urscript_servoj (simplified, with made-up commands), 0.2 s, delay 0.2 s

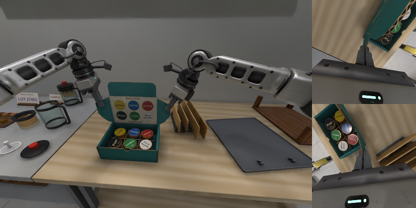R joints 98 34 -86 85 -79 74 -13, 533 -78 170, 19 38 -90, 91 -42 1, 2. L joints 95 32 -76 61 -85 98 -49, 572 204 178, 5 -20 -98, -98 -18 -1, 2. Torso joints 318. Base. Camera 131 -5 417, 87 -5 -49, -5 -100 0
right: servoj([1.7144, 0.5905, -1.4978, 1.4921, -1.3714, 1.2998, -0.2249])
right: rq_move(250)
left: servoj([1.6618, 0.5561, -1.3284, 1.0670, -1.4886, 1.7191, -0.8484])
left: rq_move(250)
set_torso([0.318])
set_base([0.000, 0.000, 0.0000])

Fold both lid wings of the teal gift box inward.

right: servoj([1.7860, 0.6015, -1.5767, 1.6427, -1.4884, 1.2406, 0.2224])
right: rq_move(248)
left: servoj([1.6592, 0.6186, -1.3308, 1.2233, -1.5131, 1.6767, -0.4761])
left: rq_move(248)
set_torso([0.317])
set_base([0.000, 0.000, -0.0001])
